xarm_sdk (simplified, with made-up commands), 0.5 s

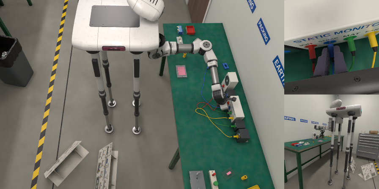R 783 -321 843, 56 2 -83, 4 -100 0, 11. Base. Camera 96 -1126 2375, 3 51 -86, 100 -1 3
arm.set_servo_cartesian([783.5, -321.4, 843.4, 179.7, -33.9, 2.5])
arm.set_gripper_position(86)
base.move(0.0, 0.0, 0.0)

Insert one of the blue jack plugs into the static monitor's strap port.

arm.set_servo_cartesian([798.1, -320.4, 845.4, 179.6, -34.6, 2.6])
arm.set_gripper_position(0)
